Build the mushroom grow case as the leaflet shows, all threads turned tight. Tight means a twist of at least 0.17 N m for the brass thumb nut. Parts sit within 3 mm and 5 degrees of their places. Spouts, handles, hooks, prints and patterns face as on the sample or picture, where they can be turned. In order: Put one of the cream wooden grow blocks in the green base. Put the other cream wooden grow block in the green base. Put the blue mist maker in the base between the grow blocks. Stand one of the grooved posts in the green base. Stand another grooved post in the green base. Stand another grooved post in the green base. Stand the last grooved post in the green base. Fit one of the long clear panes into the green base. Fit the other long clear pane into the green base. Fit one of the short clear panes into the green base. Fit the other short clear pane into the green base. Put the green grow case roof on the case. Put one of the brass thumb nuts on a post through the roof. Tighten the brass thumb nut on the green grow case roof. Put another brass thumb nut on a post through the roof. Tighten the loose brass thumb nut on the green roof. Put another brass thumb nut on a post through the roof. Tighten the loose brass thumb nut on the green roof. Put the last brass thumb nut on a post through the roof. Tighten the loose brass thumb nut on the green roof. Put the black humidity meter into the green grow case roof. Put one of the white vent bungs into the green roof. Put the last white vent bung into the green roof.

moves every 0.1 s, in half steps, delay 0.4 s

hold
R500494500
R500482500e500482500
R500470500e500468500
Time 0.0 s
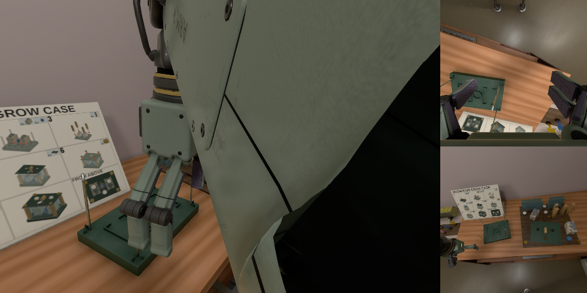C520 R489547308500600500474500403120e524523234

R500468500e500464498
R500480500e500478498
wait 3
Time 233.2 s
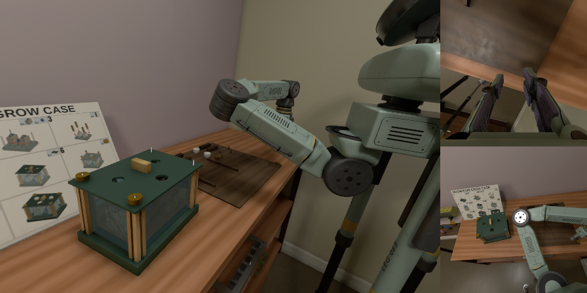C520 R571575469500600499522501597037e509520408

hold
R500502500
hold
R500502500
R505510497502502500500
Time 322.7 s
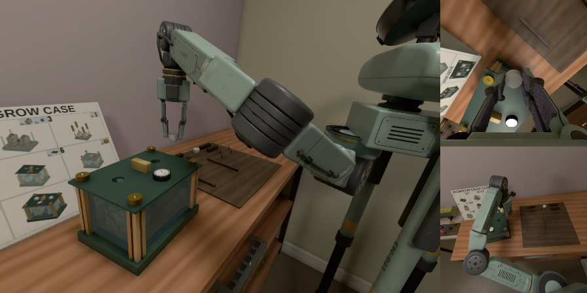C520 R466545391501600500600499510030e521517326

R458498403
R458510405498498502500
R467530423
R476546446e508512482
R485548470e513504483
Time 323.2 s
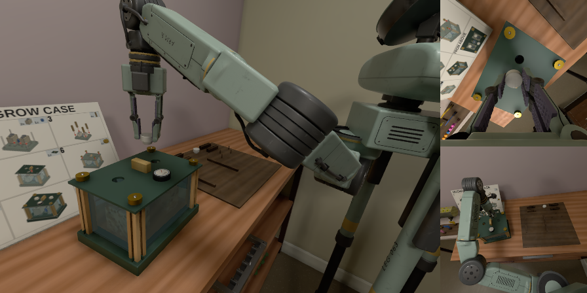C520 R457540367501600500600499510030e525517322

R495536489e510504488
R500520498e505504493
R500508500
hold
hold
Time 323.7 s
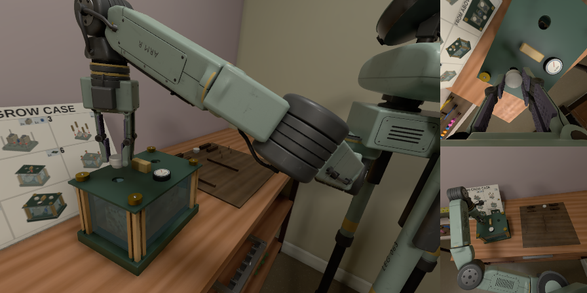C520 R449548349500600500599500511030e527520318

R500510500
R502518500
R502518500
R500514500
R500514500
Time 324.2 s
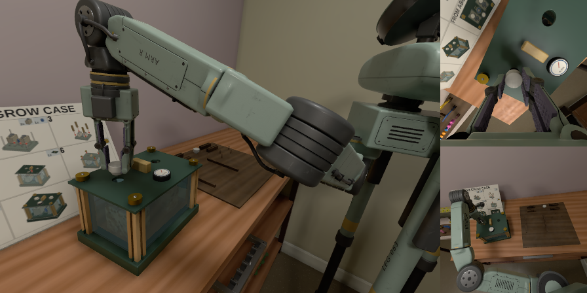C520 R449551348500600500599500511030e528521316

R500516500
R500516500
R500518500502500498500
R500518500
R500522500
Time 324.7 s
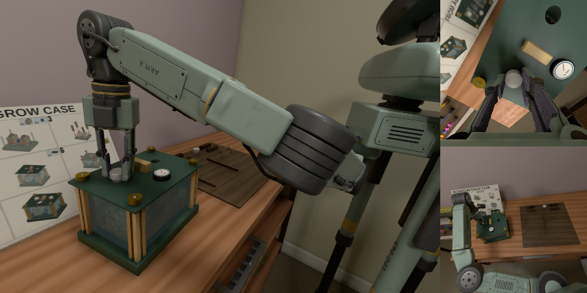C520 R449556348500600500599500511030e528523315

R500528500
R500534500
hold
hold
R500524500
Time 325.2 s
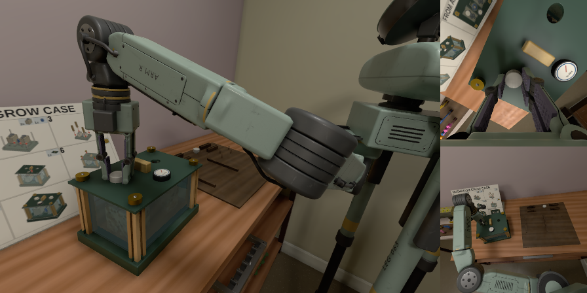C520 R449557348500600500599500511030e528524314

R500514500
R500506500
R500498500
R500496500
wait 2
R500496500500500500512
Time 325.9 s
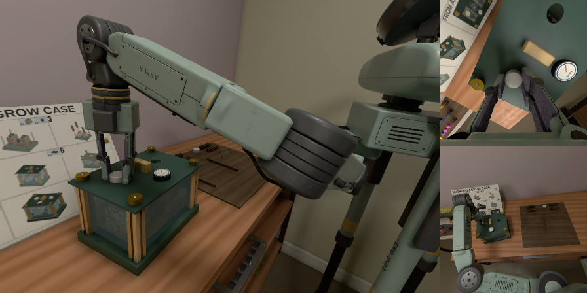C520 R449557348500600500599500511030e528524315

hold
hold
hold
hold
hold
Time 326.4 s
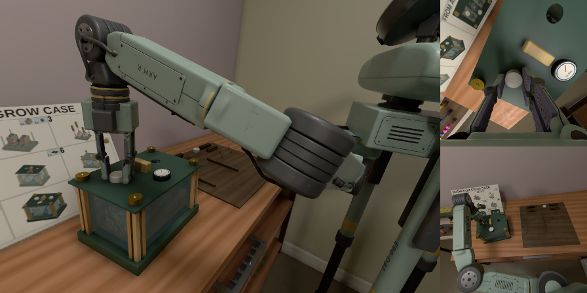C520 R449556348501600500599499511034e528524315

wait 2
R500482500
R501460504
R504442520
R509438539500500500504
R515452566
R520470592
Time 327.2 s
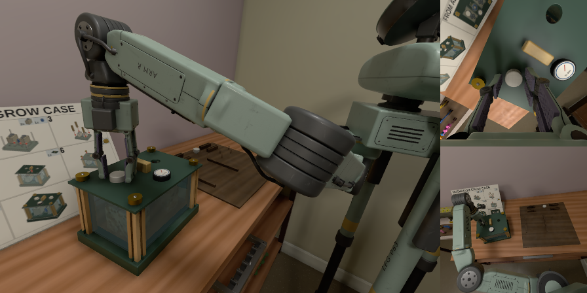C520 R449554348501600500599499511042e528522316

R523490603
R526504607
R526514607
R524520607
R524522607500502500500
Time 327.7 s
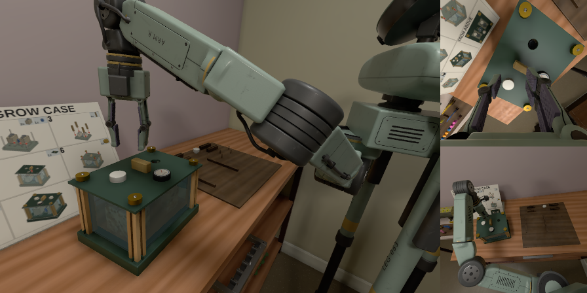C520 R452542362501600500599499511046e525516323

R523524605
R524526607
R523526603
R523526603
R523526603
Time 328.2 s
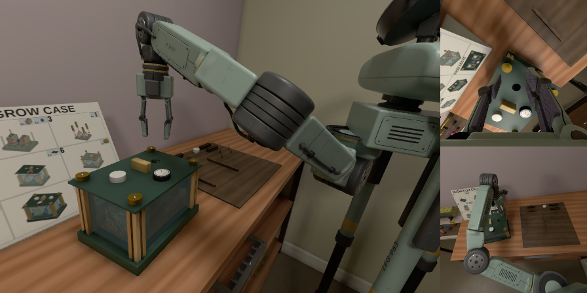C520 R459546394500600499599500510046e517514334

R523526605
R523528605
R521528604502502502500
R521530604
R521530604
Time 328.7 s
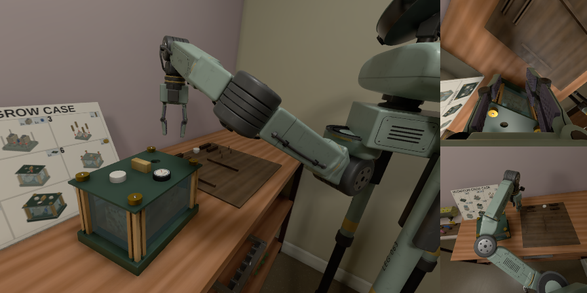C520 R465553423501600499600499510046e509515351

R523530603
R521532606
R521534604
R520540600
R519546594
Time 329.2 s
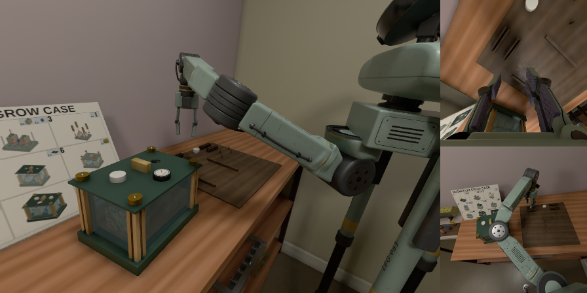C520 R471561451500600500600500509046e504518372

R517554584
R512560565
R507552539
R502538516
R501520504
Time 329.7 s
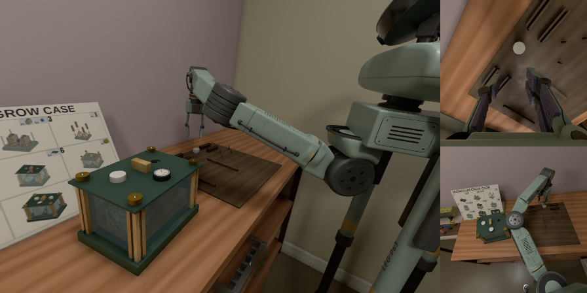C520 R476571477500600500600500509046e503523392

hold
hold
R500500498
R500502498
R500512498
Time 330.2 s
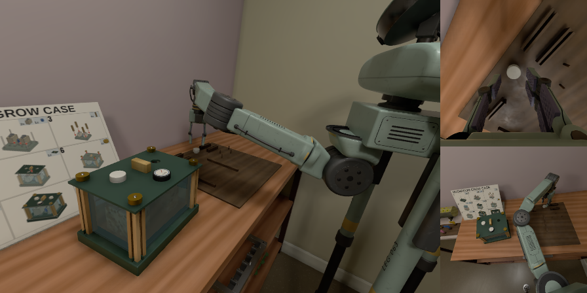C520 R478582487500600500600500509046e503529400

R500524500500502498500
R500532500
R500534500
R500530500
R500522500
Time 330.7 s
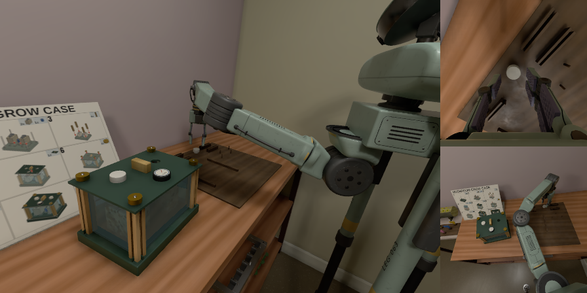C520 R478583486500600500600500509046e503529399

hold
hold
R500500500
hold
R500500500500500500474
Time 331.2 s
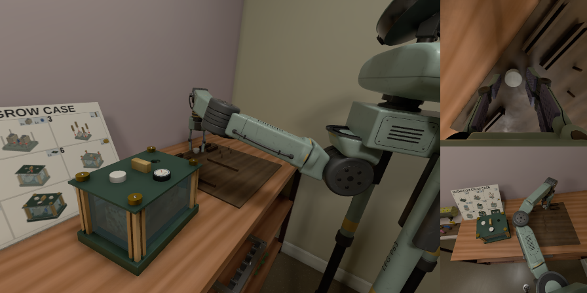C520 R478592486501600500600499508046e501533399

R500500500
hold
hold
hold
hold
hold
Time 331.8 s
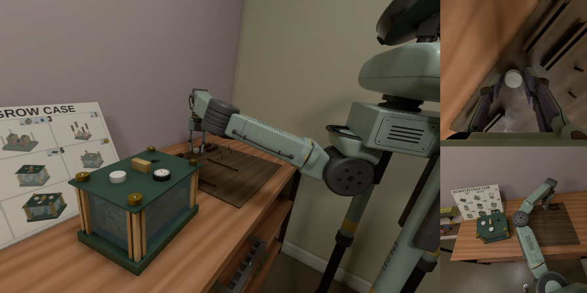C520 R478592486501600500600499508034e501533399

hold
hold
hold
R500482498
R498462492
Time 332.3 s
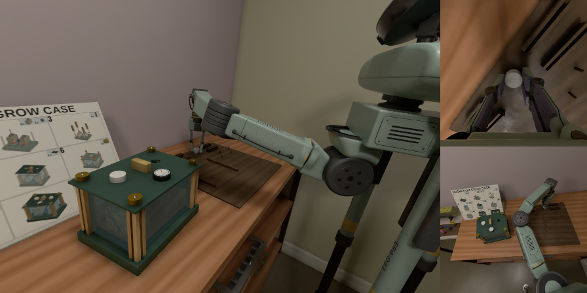C520 R478592486501600500600499508030e501533399

R498442472
R495432450
R494432428
R493440413
R491450406
R493456403
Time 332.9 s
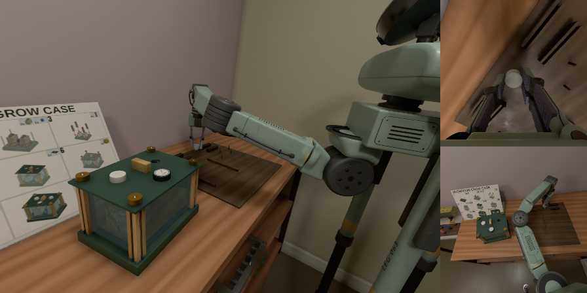C520 R478583482500600500600500508030e502528394

R492460401
R490462400498498500500
R488464400
R488462398
R486462399
